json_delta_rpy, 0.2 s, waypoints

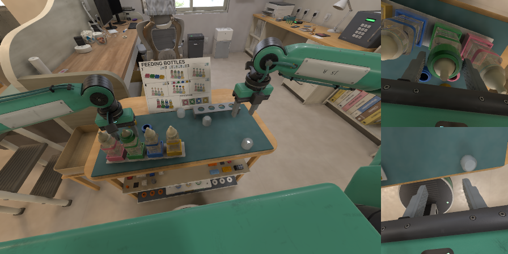R 459 -272 939, 1 0 -100, 1 -100 0, 61. L 473 194 867, 0 0 -100, -9 100 0, 63. Base. Camera 131 -12 1283, 64 -10 -76, -15 -99 0

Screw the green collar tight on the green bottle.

{"right": {"position": {"x": 0.1, "y": 0.0, "z": 0.1}}, "left": {"position": {"x": 0.1, "y": 0.0, "z": 0.2}, "rotation": {"roll": 0.0, "pitch": -0.3, "yaw": 30.4}}}
